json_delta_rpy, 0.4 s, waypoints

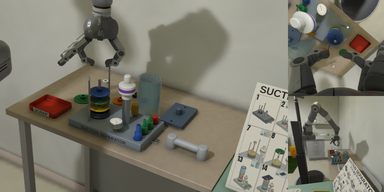R 472 -226 213, 0 3 -100, -25 97 3, 35, tips 0 -30 158, 30 125 157, 0 27 160, -30 125 157. Base. Camera -741 -644 782, 86 18 -47, 24 -97 6

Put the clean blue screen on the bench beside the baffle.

{"arm": {"position": {"x": -19.6, "y": -5.8, "z": -63.4}, "rotation": {"roll": 0.2, "pitch": 0.4, "yaw": 0.0}, "thumb": {"thumb_x": 0.0, "thumb_y": 0.3, "thumb_z": 0.3}, "index": {"index_x": 0.0, "index_y": -0.5, "index_z": -0.1}, "middle": {"middle_x": 0.0, "middle_y": -0.3, "middle_z": 0.1}, "ring": {"ring_x": 0.0, "ring_y": -0.8, "ring_z": 0.2}}, "base": {"forward": -0.1, "left": 0.0, "turn_left": 0.0}}
